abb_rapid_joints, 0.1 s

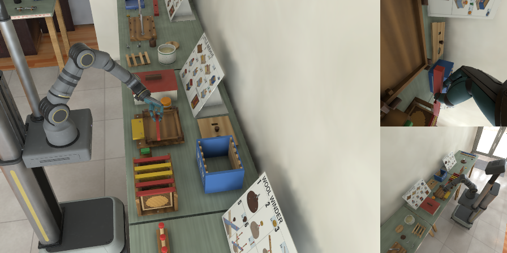R joints -32 35 -2 109 103 -60 -106, 493 46 146, -6 -78 -63, 100 -8 1, 3, tips 13 28 104, 13 49 105, 5 38 53. Torso joints 585. Base. Camera 437 -1285 1350, 12 72 -69, 99 -16 0
MoveAbsJ [-31.7,34.5,-2.4,108.9,102.6,-59.7,-106.0], vmax, fine, tool0;
g_MoveTo 3.1;
Set_thumb [13.4,27.5,104.0];
Set_index [13.3,48.9,105.1];
Set_middle [5.5,37.6,53.3];
Set_torso [584.8];
Set_base [0.0,0.0,0.0];

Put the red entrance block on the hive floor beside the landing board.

MoveAbsJ [-38.0,37.9,1.4,106.9,106.1,-65.7,-102.6], vmax, fine, tool0;
g_MoveTo 0.5;
Set_thumb [14.7,40.5,100.0];
Set_index [15.3,35.8,100.1];
Set_middle [5.4,37.6,53.2];
